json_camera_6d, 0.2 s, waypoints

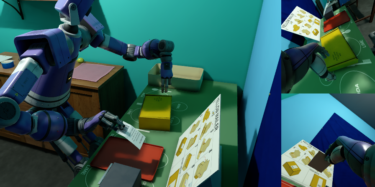R -79 134 881, 90 42 -9, 31 -79 -53, 0, tips 15 43 124, 23 54 125, 6 54 125, -10 43 56. L 130 -43 1277, 1 79 62, -3 -62 79, 71, tips 15 -4 125, 24 -90 125, 7 -90 125, -10 -40 66. Base. Camera 1461, -2 -88 -47
{"right": {"position": [-0.079, 0.134, 0.881], "rotation": [0.296, -0.450, 0.843, 0.311, -0.789, -0.530], "gripper": 0.000, "thumb": [0.015, 0.043, 0.124], "index": [0.023, 0.054, 0.125], "middle": [0.006, 0.054, 0.125], "ring": [-0.010, 0.043, 0.056]}, "left": {"position": [0.130, -0.043, 1.277], "rotation": [-1.000, 0.023, -0.014, -0.025, -0.617, 0.787], "gripper": 0.071, "thumb": [0.015, -0.004, 0.125], "index": [0.024, -0.090, 0.125], "middle": [0.007, -0.090, 0.125], "ring": [-0.010, -0.040, 0.066]}, "base": [0.000, 0.000, 0.000]}

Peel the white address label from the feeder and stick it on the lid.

{"right": {"position": [-0.057, 0.111, 0.923], "rotation": [0.271, -0.453, 0.849, 0.313, -0.793, -0.523], "gripper": 0.000, "thumb": [0.016, 0.055, 0.119], "index": [0.022, 0.047, 0.122], "middle": [0.006, 0.047, 0.121], "ring": [-0.010, 0.043, 0.056]}, "left": {"position": [0.130, -0.043, 1.277], "rotation": [-1.000, 0.023, -0.014, -0.025, -0.616, 0.787], "gripper": 0.070, "thumb": [0.015, -0.004, 0.125], "index": [0.024, -0.090, 0.125], "middle": [0.007, -0.090, 0.125], "ring": [-0.010, -0.040, 0.066]}, "base": [0.000, 0.000, 0.000]}
